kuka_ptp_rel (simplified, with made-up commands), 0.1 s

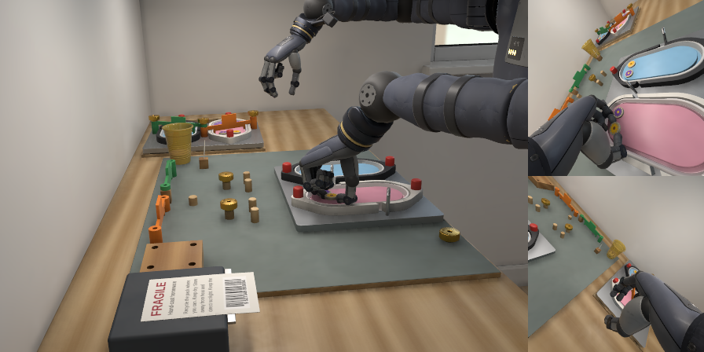R joints 87 81 -86 110 79 -55 18, 519 -371 146, 0 0 -100, 97 26 0, 34, tips 15 22 124, 24 71 126, 6 71 125, -10 40 66, -22 39 60. L joints 68 47 -83 112 62 -51 18, 501 95 30, 0 1 -100, -64 77 0, 10, tips 18 -28 106, 18 -63 108, 6 -44 66, -10 -41 59, -22 -41 54. Torso joints 637. Base. Camera 682 869 360, -8 -94 -33, -99 10 -3

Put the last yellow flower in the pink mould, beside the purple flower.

R: PTP_REL {A1 0.02, A2 0.03, A3 0.02, A4 0.06, A5 -0.02, A6 -0.03, A7 0.03}
R: GRIP(33.6)
L: PTP_REL {A1 0.01, A2 0.04, A3 0.00, A4 0.05, A5 -0.01, A6 0.00, A7 0.02}
L: GRIP(14.2)
L: SET_index({index_x 0.0, index_y -1.1, index_z 0.1})
